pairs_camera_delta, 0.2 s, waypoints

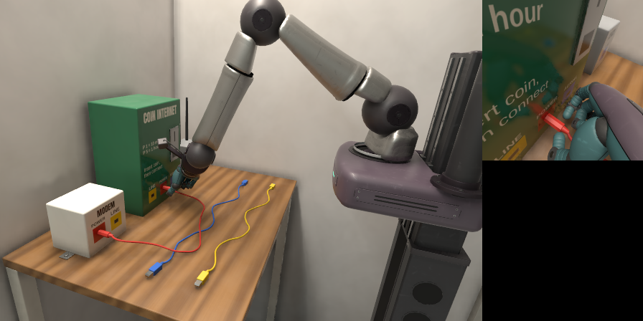R -224 99 933, -52 80 31, 2 -36 93, 11, tips 18 28 107, 18 65 107, 6 43 74, -10 40 66, -22 40 57. Camera 464, 6 -94 -34

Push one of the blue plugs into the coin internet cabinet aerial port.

position x=+5 y=-8 z=-5 grip=-1 thumb thumb_x=+0 thumb_y=+1 thumb_z=-1 index index_x=+0 index_y=+0 index_z=+0 middle middle_x=-1 middle_y=+1 middle_z=+0 ring ring_x=+0 ring_y=+0 ring_z=+0 little little_x=+0 little_y=+0 little_z=+0
